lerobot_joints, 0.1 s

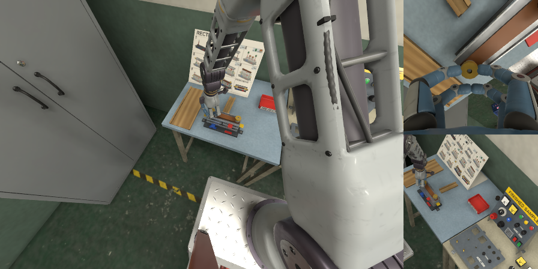R joints -36 47 108 -1 25 171, 628 314 915, 1 0 -100, -69 -72 0, 22, tips 18 -21 131, 18 18 131, -18 7 127, -18 -7 127. Torso joints 548. Camera 186 210 1502, 46 15 -88, 31 -95 0
{"j1.pos": -36.0, "j2.pos": 47.0, "j3.pos": 107.7, "j4.pos": -0.8, "j5.pos": 25.0, "j6.pos": 170.6, "grip.pos": 18, "thumb_x.pos": 18.0, "thumb_y.pos": -20.8, "thumb_z.pos": 130.8, "index_x.pos": 18.4, "index_y.pos": 17.7, "index_z.pos": 130.8, "middle_x.pos": -18.4, "middle_y.pos": 7.2, "middle_z.pos": 127.3, "ring_x.pos": -18.4, "ring_y.pos": -6.5, "ring_z.pos": 127.2, "t1.pos": 548.2}

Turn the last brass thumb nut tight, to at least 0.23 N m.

{"j1.pos": -35.9, "j2.pos": 47.2, "j3.pos": 107.5, "j4.pos": -0.5, "j5.pos": 25.1, "j6.pos": 170.1, "grip.pos": 18, "thumb_x.pos": 18.0, "thumb_y.pos": -21.7, "thumb_z.pos": 130.8, "index_x.pos": 18.4, "index_y.pos": 18.4, "index_z.pos": 131.3, "middle_x.pos": -18.4, "middle_y.pos": 8.2, "middle_z.pos": 127.3, "ring_x.pos": -18.4, "ring_y.pos": -7.6, "ring_z.pos": 127.2, "t1.pos": 548.1}
